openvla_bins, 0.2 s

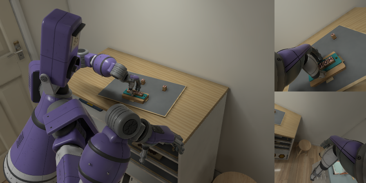R 67 186 798, 7 80 60, 90 -31 30, 96, tips 15 -12 123, 21 106 124, 4 106 125, -13 107 122. L -14 -1 1519, 8 80 60, -51 55 -66, 42, tips 15 -19 124, 24 -76 125, 7 -76 125, -10 -40 61. Base. Camera 961, -7 -80 -60

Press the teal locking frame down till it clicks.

128 128 128 128 128 128 255 128 128 128 128 128 128 128 128 128 128 128 128 128 125 126 128 128 128 89 128 127 128 128 130 128 128 130 128 128 128 128 128 128 128
